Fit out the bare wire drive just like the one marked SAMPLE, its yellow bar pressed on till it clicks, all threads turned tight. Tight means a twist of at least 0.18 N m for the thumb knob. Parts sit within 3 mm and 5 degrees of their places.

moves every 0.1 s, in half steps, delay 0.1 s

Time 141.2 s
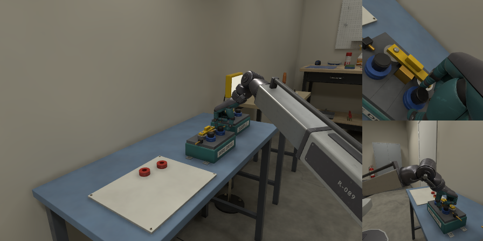C517 R542585498500600500414500551018t515523622i515575623m506536586r492532578l482532570e575541464

Ri500499500
hold
hold
Rt500502500i500496500
Rt500505500i500493500
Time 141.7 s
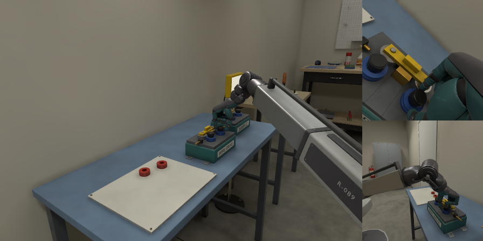C517 R541585499500600500414500551016t515523622i515572623m506536586r492532578l482532570e574542465

Rt500505500i501492499
Rt500505500i500498500
Rt500505500
Rt500505500i499500500
Rt500508498i501490499
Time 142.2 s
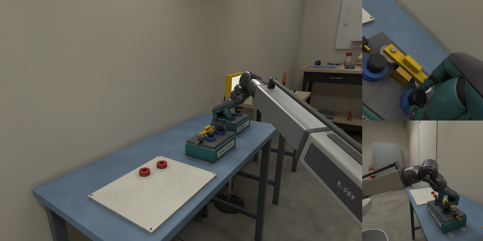C517 R541585499500600500414500551008t515529623i515569623m506536586r492532578l482532570e573542465

Rt502522491i504474493m501499496r500499496l501499497
Rt504533483i507463486m501498496
Rt504534482i507462485m501498496r500499496l502499496
R498498499500506500500t506537480i508459482m500498496r500499496l502500496
R498500499500544500500t506540476i509455478m500498496r500499496l502500496
R499500497498586499500t508543472i510452474m500499496r500499496l501499496
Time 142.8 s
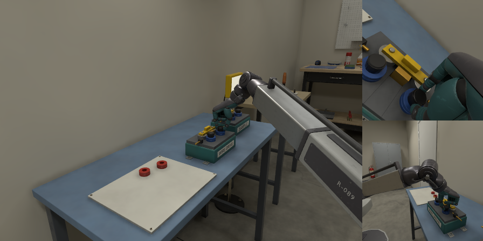C517 R541585500500600500417500556003t514531622i515565623m507534581r492530573l483531565e573542465

R499500497500610500500t508544471m500499496r500499496l501499496
R496500498501606498500t510543472m500499496r500499496l500499496
R498498499503568499500i510451473m500499496r500499496
Rt515542472m500499496r500499496l500500498
R502498501501506498500m500500496r500500496l500501499
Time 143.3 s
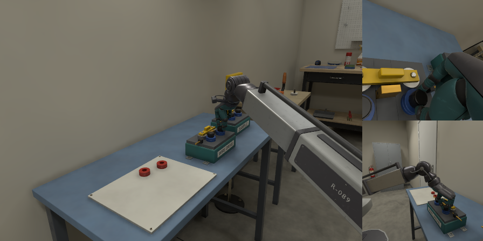C517 R541585499499600500478500598000t507533621i517566623m507532575r492529568l483530559e560542451

hold
hold
Rt518543472i510452474m500500498r500500497l501501499
hold
hold
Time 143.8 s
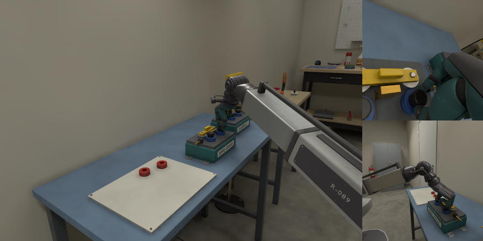C517 R541585499500600500478500598001t509533621i516566623m507532571r492529565l483531557e560542450

R502498501
hold
Rt516543471
hold
hold
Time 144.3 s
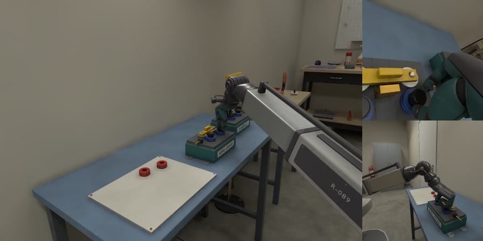C517 R541585499500600500478500598001t512532622i516566623m507532570r492529564l483531556e560542450

R498498499500538500500i511453475
R498498499500576500500
R496498500500592500500
R497498501500586500500
R500498500501556498500t517543470
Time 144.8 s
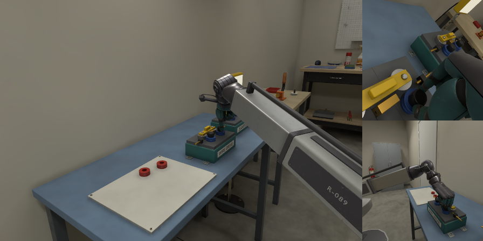C517 R541585499499600500528500596001t510533621i515566623m507532570r492529564l483531556e550542449

R495498502501522498500
hold
hold
R494496504t514534482i507464485
R494494504t506513496i502487497r500500499
Rt500499500i500501500r500501500
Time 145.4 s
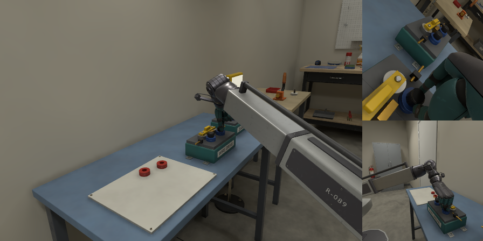C517 R542585499500600500543500590000t511533621i515565622m507532570r492529564l483531556e544542450

Rr499500500
Ri500501500r500499500
Rt502500499r500499500
Rt502498499i500502500r500500499
Rt504493500i500507500m500500504r500500503l500499504
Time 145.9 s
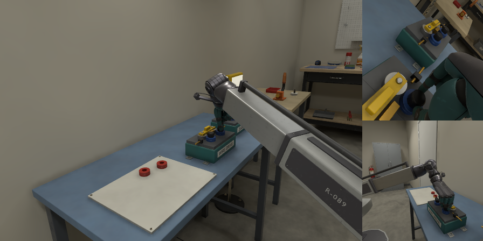C517 R541585499500600500543500590005t510530621i515568623m507532570r493528565l484531556e544541451

Rt505489500i500511500m500501507l499500505
Rt504492501i500508500m500500509r499502507l499500509
R500500500500498500500t502497501i500503500m499503510r499501506l499500505
R500500500500470500500i500499500m499503509l500501508
R502500501498438499500i500497500m500503506r500501503l500501506
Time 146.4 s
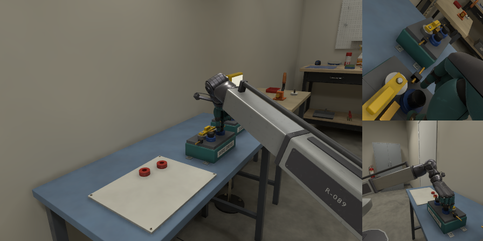C517 R540584499500600500541500591020t515521622i515578623m506534581r492530572l482531564e544541451

R504500500500420500500i500497500r500501503l500501506
R502500501499420502500i500497500m500501502r500501503l500501502
R502498501501446503500l500501502
hold
R502500501500496500500
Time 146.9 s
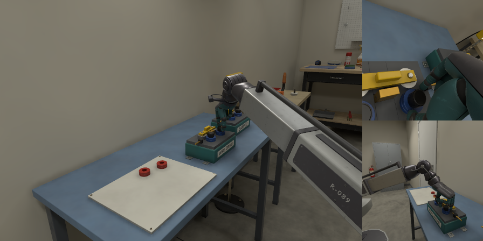C517 R541584499500600500485500599019t515521622i515574623m506536586r492531577l482532570e558541450

hold
Rt500501500
R499504502t500505500i500497500
R499508502500504500500
R499508502500540500500t500505500i500497500
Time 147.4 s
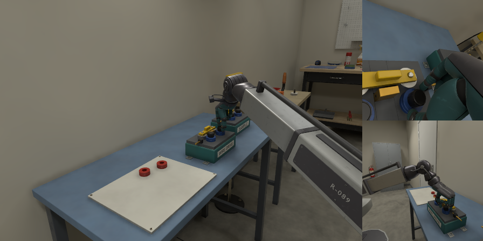C517 R541585499500600500485500599016t515524622i516572623m506536586r492531578l482532570e558542450

R499504502499584502500t500505500i500497500
R497500501500608500500t500504500
R497498501501608498500t500505500i500497500
R497498501501572498500t500505500i500496500
R499498502501530498500t500499500
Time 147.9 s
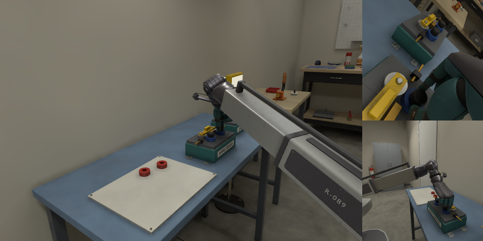C517 R540585499499600500556500583008t515529622i516569623m506536586r492531578l482532570e542542452

Rt501508497i500493499
Rt504526488i504474492m500499497r500500497l501500498
R500500500498504499500t507541476i508458481m500498496r500499496l502499496
R500498500500530500500t508545471i509453475m500498496r500499496
R499498502500562500500t508544472m500498496r500499496l502499496
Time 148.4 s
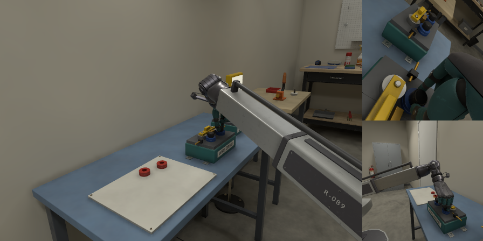C517 R540586499500600500564500577003t514532621i516566623m506535583r492530575l482532567e538542454

R499498502500580500500m500498496r500499496l501499496
R500498500498580499500t513543472m500499496r500499496
R500498500498552499500m501499496r500499496l501500496
R499498502498522499500t518542473m501499496r500499496l501500496
Rt520542473i508455476m500499496r500499496
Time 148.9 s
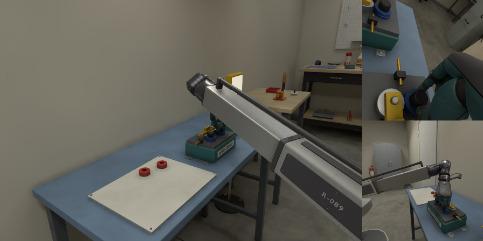C517 R540586499500600501595500530000t505534620i517565623m507533578r492529570l483531561e528542466

Rt521542472m500499496r500499496l500500497
hold
R499498497506510502500m500500497r500500497
R499496497513522505500
R499496497516528504500t522542471m500501498r500501498
